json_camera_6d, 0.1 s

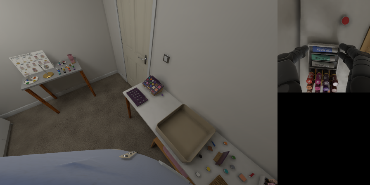R 1015 740 534, 9 67 74, -76 53 -38, 97, tips 0 -60 177, 15 59 178, -15 59 178. Base. Camera 965, -1 -65 -76
{"arm": {"position": [1.015, 0.740, 0.534], "rotation": [0.648, 0.522, -0.555, -0.756, 0.530, -0.383], "gripper": 0.097, "thumb": [0.000, -0.060, 0.177], "index": [0.015, 0.059, 0.178], "middle": [-0.015, 0.059, 0.178]}, "base": [0.000, 0.000, 0.000]}

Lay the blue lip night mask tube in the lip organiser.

{"arm": {"position": [1.014, 0.732, 0.523], "rotation": [0.647, 0.523, -0.554, -0.756, 0.531, -0.382], "gripper": 0.097, "thumb": [0.000, -0.060, 0.177], "index": [0.015, 0.058, 0.178], "middle": [-0.015, 0.058, 0.178]}, "base": [0.000, 0.000, 0.000]}
